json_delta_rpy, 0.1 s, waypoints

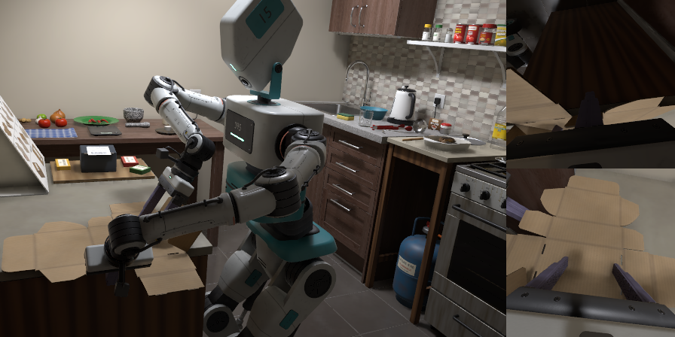R 438 115 869, 53 0 -85, 0 -100 0, 109. L 548 261 821, 1 -68 -73, 100 1 0, 0. Base. Camera 697 1237 1385, -43 -86 -28, -90 42 9

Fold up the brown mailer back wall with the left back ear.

{"right": {"position": {"x": 3.9, "y": -0.8, "z": -12.7}, "rotation": {"roll": 0.2, "pitch": 0.5, "yaw": 0.5}, "grip": 0.86}, "left": {"position": {"x": 9.7, "y": -14.6, "z": 28.0}, "rotation": {"roll": -8.7, "pitch": 0.3, "yaw": -0.1}}, "base": {"forward": 0.1, "left": 0.0, "turn_left": 0.0}}
